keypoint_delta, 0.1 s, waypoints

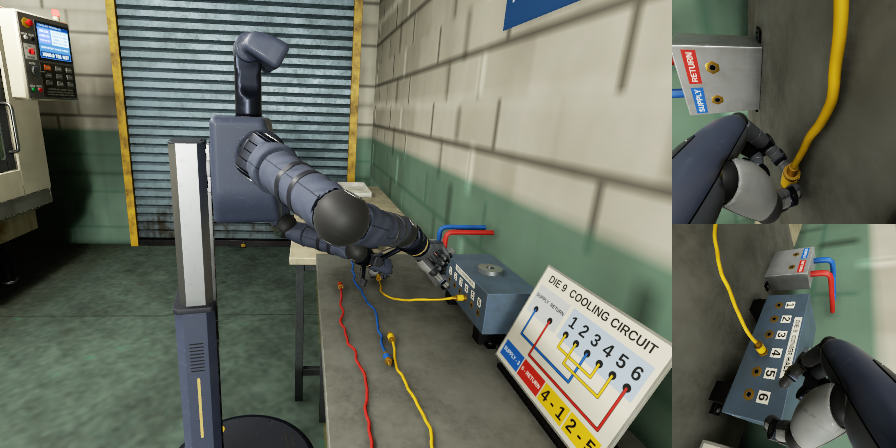R 300 419 993, 66 74 -12, 19 0 98, 19, tips 15 23 124, 15 71 126, 6 44 75, -10 41 66, -21 39 60. L 182 596 1424, -4 69 72, -100 0 -6, 5, tips 15 -31 124, 16 -59 125, 7 -44 67, -9 -40 59, -21 -39 53. Base. Camera 1459, 1 27 96, 100 -3 0

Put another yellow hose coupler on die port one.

R500493503470520489482517496t500500500i500500500m500500498r500500499l500500499 L493458496537502501527501494t502488496i502512496m500500497r499499497l500499499 B500500500
